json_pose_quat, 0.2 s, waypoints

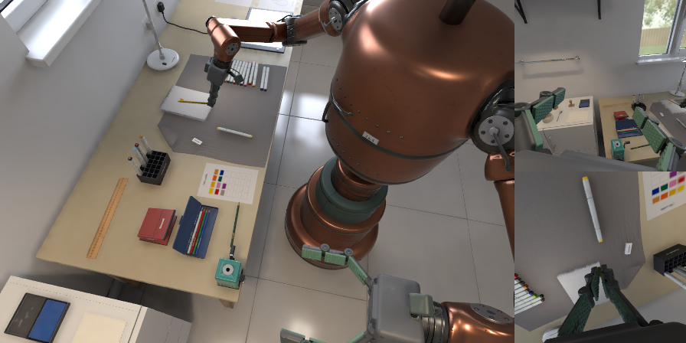R 392 -507 131, 29 -10 -95, 75 64 16, 7. L 615 254 514, 64 -75 -18, -76 -57 -32, 138. Camera 708 289 1027, -28 -42 -87, -83 55 0
{"right": {"position": [0.392, -0.507, 0.131], "rotation": [0.153, 0.426, 0.891, 0.018], "gripper": 0.007}, "left": {"position": [0.615, 0.254, 0.514], "rotation": [0.168, 0.634, -0.432, 0.619], "gripper": 0.138}}

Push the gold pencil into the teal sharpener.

{"right": {"position": [0.423, -0.461, 0.163], "rotation": [0.119, 0.483, 0.864, 0.075], "gripper": 0.000}, "left": {"position": [0.615, 0.254, 0.515], "rotation": [0.168, 0.633, -0.432, 0.619]}}
